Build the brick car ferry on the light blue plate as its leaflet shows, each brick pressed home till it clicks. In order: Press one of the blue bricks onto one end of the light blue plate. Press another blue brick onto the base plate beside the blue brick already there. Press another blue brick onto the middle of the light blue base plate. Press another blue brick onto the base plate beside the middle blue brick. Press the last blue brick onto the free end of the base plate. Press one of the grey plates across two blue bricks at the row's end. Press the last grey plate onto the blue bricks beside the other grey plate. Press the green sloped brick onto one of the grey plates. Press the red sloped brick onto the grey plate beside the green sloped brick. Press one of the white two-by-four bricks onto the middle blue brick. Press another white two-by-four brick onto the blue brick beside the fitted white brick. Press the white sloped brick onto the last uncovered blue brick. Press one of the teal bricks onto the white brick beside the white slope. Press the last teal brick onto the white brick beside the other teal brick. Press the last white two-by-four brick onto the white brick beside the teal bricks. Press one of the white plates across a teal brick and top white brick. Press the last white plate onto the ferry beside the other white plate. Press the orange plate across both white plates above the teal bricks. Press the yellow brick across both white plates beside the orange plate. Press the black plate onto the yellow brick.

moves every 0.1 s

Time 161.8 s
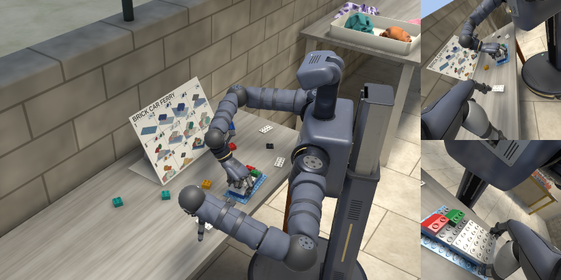C535 R527785579499600501585501448057t514510624i524582625m506583625r489543556l478542551e527734663 L492755503500600501493501400096t515512623i524397625m506395625r490460566l479461560e556729450

R500501500t500499500i500501500m500501500 L470508523500485500500t500488501
R500499500t500498500i500502500m500502500 L462510529499478500500t500487500m500511500
R500490501t500497500i500503500m500503500e500492501 L460511532500473500500t500490500i500506499m500512500
R500479504500501500500t500497500i500504500m500504500e501485505 L460511532500470501500t500488500i500509500m500512500
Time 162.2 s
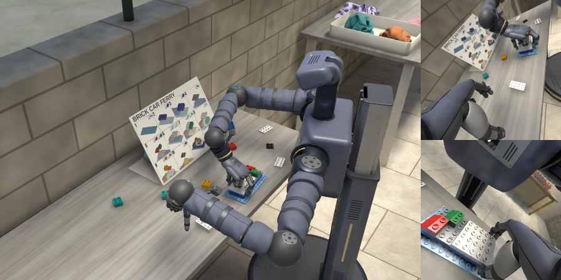C535 R526783579499600501585501448063t514507624i524585625m506585625r489543556l478542551e527733663 L477759515501600500524500403072t515496624i524409626m506409626r490460566l479461560e546727453

R503475518500505500500t501490499i500510500m500511500r500498504l501498503e507485522 L461510531500468501500t500493500i500510500m500512500
R506477536500509500500t501493500i500508500m500507500r500499504l500499503e516486541 L462510531500467501500i500509500m500505500
R508481550500513500500t501496500i500503500m500503500r500498507l501498506 L463510531500466502500t500497500i500503500m500504500
R510486557500516499500i500499500r500500504l500499503 L463510531500466502500t500497500i500503500
